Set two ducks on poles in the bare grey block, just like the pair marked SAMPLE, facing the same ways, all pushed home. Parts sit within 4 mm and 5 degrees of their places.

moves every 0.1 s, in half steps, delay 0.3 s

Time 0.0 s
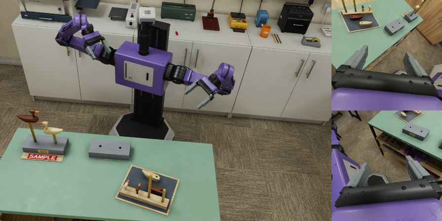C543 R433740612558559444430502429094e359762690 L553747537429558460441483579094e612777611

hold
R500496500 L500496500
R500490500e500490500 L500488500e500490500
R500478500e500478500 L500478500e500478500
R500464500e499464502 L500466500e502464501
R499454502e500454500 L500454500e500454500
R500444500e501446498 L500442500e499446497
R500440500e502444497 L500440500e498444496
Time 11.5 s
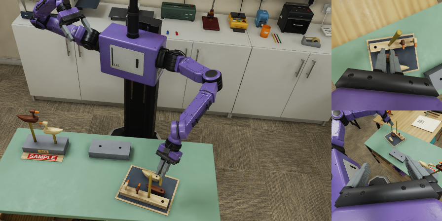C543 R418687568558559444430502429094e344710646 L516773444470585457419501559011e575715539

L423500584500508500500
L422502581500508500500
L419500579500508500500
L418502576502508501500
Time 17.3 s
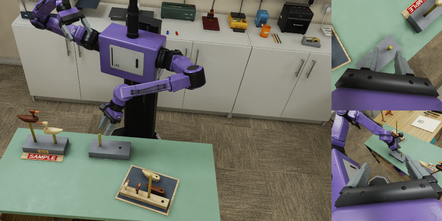C543 R418687569558559444430502429094e344710646 L451775503461587469441502581044e553705530

L580522450503538495500
L578526449503538495500
L578528449501538494500
L576530448501538494500
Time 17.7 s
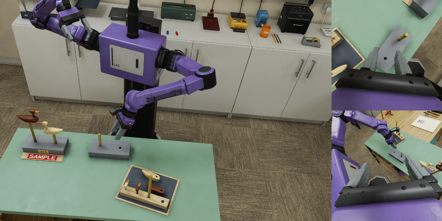C543 R418687568558559444430502429094e344710646 L465775496458589481461502592044e566709535

L576532448501538494500
L575534447501538494500
L575536447500538493500
L572538448500538493500
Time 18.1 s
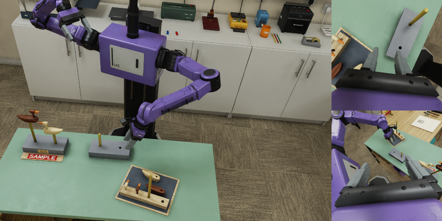C543 R418687568558559444430502429094e344710646 L480780487458590492484501599044e571714537

L572538448500538493500
L572542448500538493500
L569544449497538493500
L562544453497536493500
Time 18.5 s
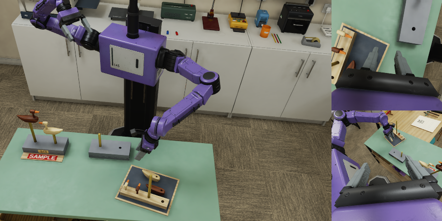C543 R418687568558559444430502429094e344710646 L493786477460592503508500600044e571717536

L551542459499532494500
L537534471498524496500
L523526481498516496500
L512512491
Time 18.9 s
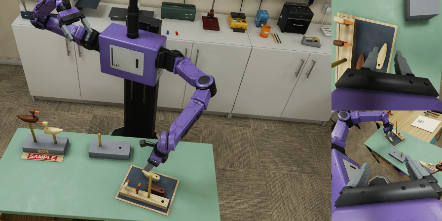C543 R418687568558559444430502429094e344710646 L506794468465593511531500595044e566721532

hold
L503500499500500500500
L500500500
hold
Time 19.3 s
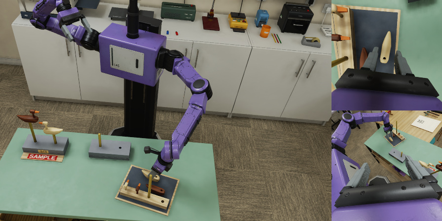C543 R418687568558559444430502429094e344710646 L511799464469594515542500591044e561723530

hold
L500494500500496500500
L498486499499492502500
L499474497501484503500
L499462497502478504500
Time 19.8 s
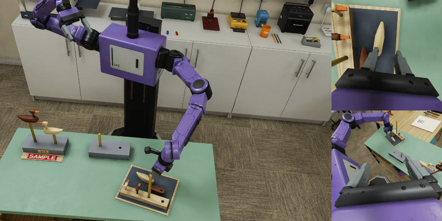C543 R418687568558559444430502429094e344710646 L512799464469594515542500591044e561723530

L499450494502472504500
L498442492501468506500
L500440488501464506500
L502440485500464507500
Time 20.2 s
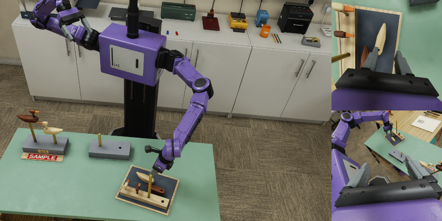C543 R418687568558559444430502429094e344710646 L512796464467593512534500594044e563722531

L502440482500464507500
L501442479500464507500
L501442479501464506500
L501442475501464506500
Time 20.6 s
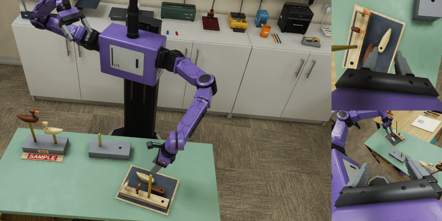C543 R418687568558559444430502429094e344710646 L511785462462592505513500599044e567718534

L502442473499464506500
L503444469499464506500
L502448466499464506500
L502450462499464506500
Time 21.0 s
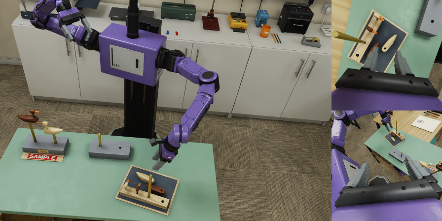C543 R418687568558559444430502429094e344710646 L512774458458591496490500600044e570716536

L500454458497464505500
L499460452497464505500
L494472449497464505500
L492486448497464505500
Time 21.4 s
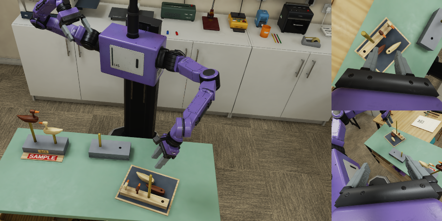C543 R418687568558559444430502429094e344710646 L512765452457589486468500595044e570713537

L489502453497466505500
L486512461497470505500
L489516472496478502500
L492514483497486501500
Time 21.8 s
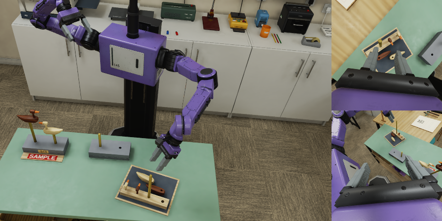C543 R418687568558559444430502429094e344710646 L512759443458587474447500585044e566711535

hold
hold
hold
L498506499
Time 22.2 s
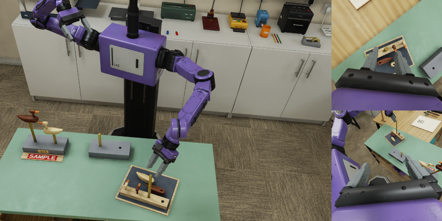C543 R418687568558559444430502429094e344710646 L510761437461586467435500576044e563712533

L496512495
L489524491
L487532487
L483538485
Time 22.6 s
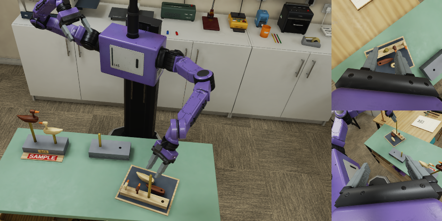C543 R418687568558559444430502429094e344710646 L509762437461586466434500575044e563712533

L483538485
L486530489
L491522492
L496510495
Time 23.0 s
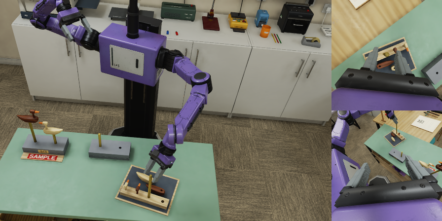C543 R418687568558559444430502429094e344710646 L507768434461586466434500575044e560715531

hold
hold
L500500500500498500460
L500500500500498500460
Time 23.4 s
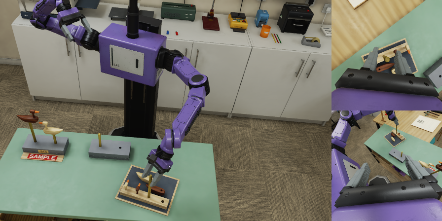C543 R418687568558559444430502429094e344710646 L505772433461586466434500575044e558717529

L500500500500500500461
hold
hold
hold
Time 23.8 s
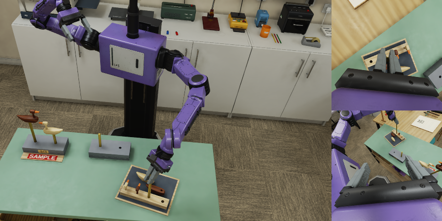C543 R418687568558559444430502429094e344710646 L505772433462586466434500575011e558717529

L500492500
L500482500
L500466500
L499452502500498500500
L495436509500494500500
L491426518500490500500
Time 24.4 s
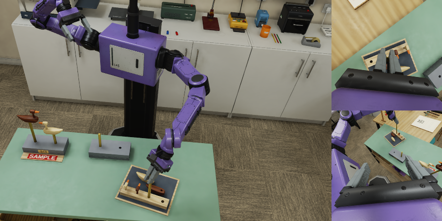C543 R418687568558559444430502429094e344710646 L505770433461586466434500575011e557716529

L482426533500480500500
L474434550500472500500
L463448569500466500500
L454460582500464500500
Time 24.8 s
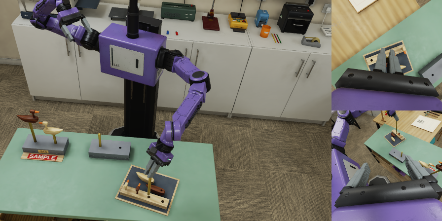C543 R418687568558559444430502429094e344710646 L505760434463586465432500573011e558712531

L451474592500462500500
L449482595502460501500
L447490597503460499500
L447496597503460499500
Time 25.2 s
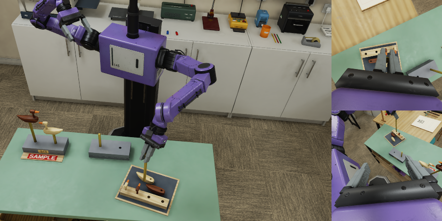C543 R418687568558559444430502429094e344710646 L498750445470585458419500558011e564703536

L447504597501460498500
L446506599500460500500
L447512597500460500500
L449518598502460501500
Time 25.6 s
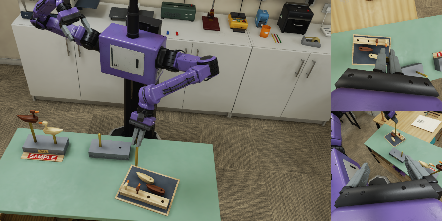C543 R418687568558559444430502429094e344710646 L489747462481586452407500536011e565696540

L451528594503458499500
L453534591503460499500
L459542578500462500500
L467544564500468500500
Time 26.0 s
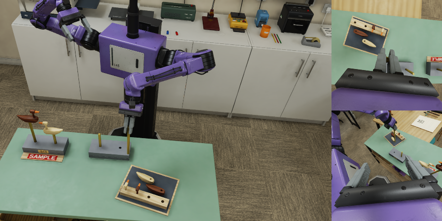C543 R418687568558559444430502429094e344710646 L479749480494585448401500512011e559689541

L478540543500476500500
L488530528502484501500
L494518513
hold
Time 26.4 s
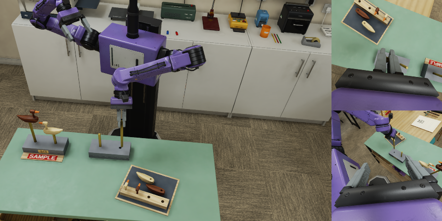C543 R418687568558559444430502429094e344710646 L471756494507585448401500488011e546685540

hold
hold
L500506500
L500512500
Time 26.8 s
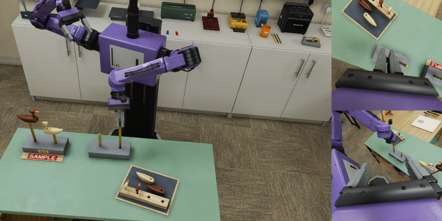C543 R418687568558559444430502429094e344710646 L470760498510586450402500480011e542685539

L500516500
L500514500
L500512500
L500512500
L500516500
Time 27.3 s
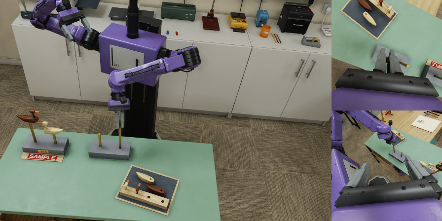C543 R418687568558559444430502429094e344710646 L470762498510586450402500481011e542686538

L500520500
L500522500499500502500
L500520500501500503500
L500518500
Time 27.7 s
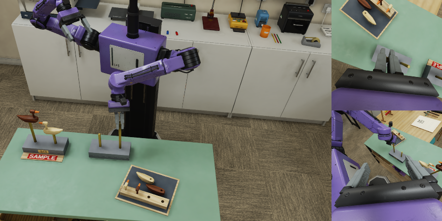C543 R418687568558559444430502429094e344710646 L470764498510586450402500481011e542687537

L500516500501500503500
L498512499
L498508499
hold
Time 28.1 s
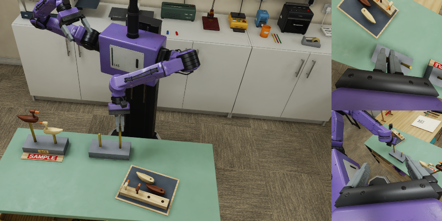C543 R418687568558559444430502429094e344710646 L470768498509586450402499481011e541688536

hold
hold
L500504500501500503533
hold
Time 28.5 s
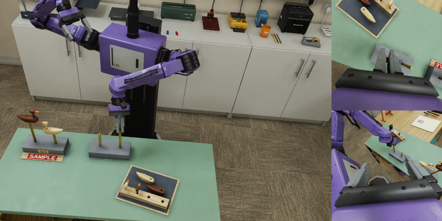C543 R418687569558559444430502429094e344710646 L470769498509586450402499481011e541689536

hold
hold
L499498502
L498492503
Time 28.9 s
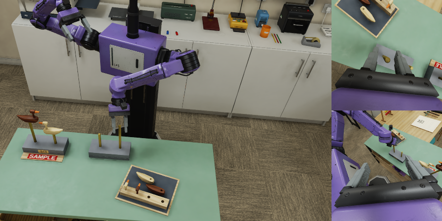C543 R418688568558559444430502429094e344710646 L470770498509586450402498480044e541689535

L499484509
L498468518
L499454525500498500500
L502442523500492500500
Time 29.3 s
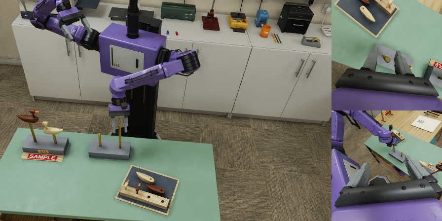C543 R418687568558559444430502429094e344710646 L469769498508586450402498481044e542689536

L509438512503486499491
L520450487504480500500
L530470462506474501500
L542496439506470501500
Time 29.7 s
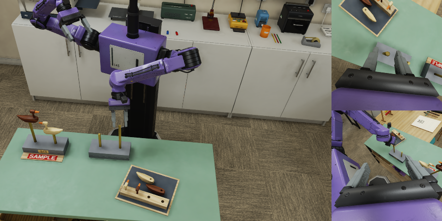C543 R418687568558559444430502429094e344710646 L469762502509586450402498479044e543686538

L549516424506466501500
L549534420506466501500
L548546422506466501500
L546554425506466501500
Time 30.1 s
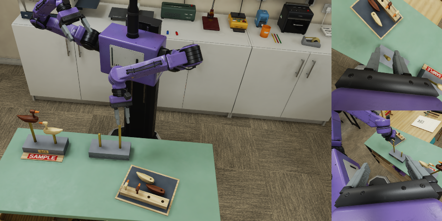C543 R418687569558559444430502429094e344710646 L474756497515588454406498465035e544684540

L546560430505466503500
L544566436505466503500
L544572440504466505500
L541576445504466505500
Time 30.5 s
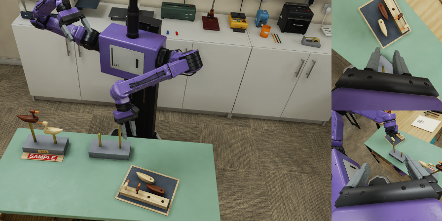C543 R418687568558559444430502429094e344710646 L483763482523590463416499445035e544690536

L540580450504466505500
L539586456504468505500
L539588463504468505500
L534584472504470505500
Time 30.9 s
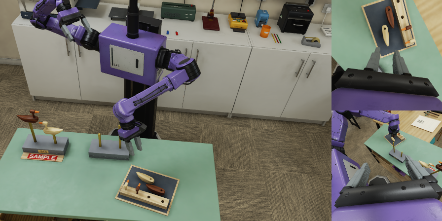C543 R418687568558559444430502429094e344710646 L491776471528592472430499428035e542699530

L530574478504474505500
L520554487502480504500
L512536491501488503500
L505518496499494502500
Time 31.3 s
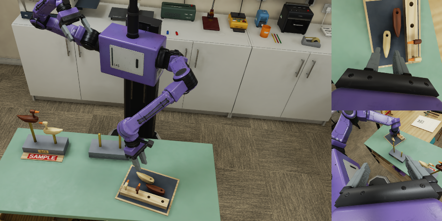C543 R418687568558559444430502429094e344710646 L498791464531593481446500416035e540709526

hold
hold
hold
L503508499
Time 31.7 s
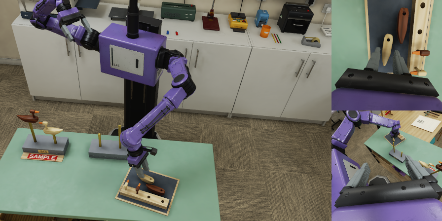C543 R418687568558559444430502429094e344710646 L501799462531594485455500411035e539714525

L506516499
L512532496
L513540494500498500500
L513540494
L510530495
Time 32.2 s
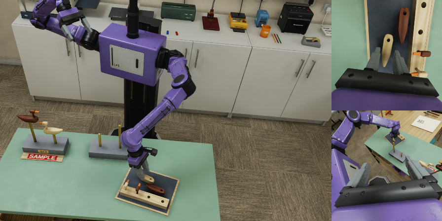C543 R418687568558559444430502429094e344710646 L502801462530594485455500411035e539715525

hold
L503506499
hold
L500500500498500499465
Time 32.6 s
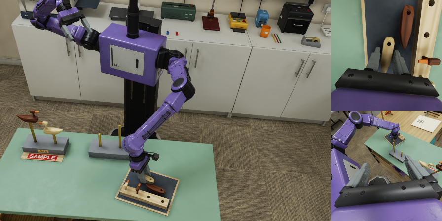C543 R418687568558559444430502429094e344710646 L504807461531594485456500410035e539719524

hold
hold
hold
hold
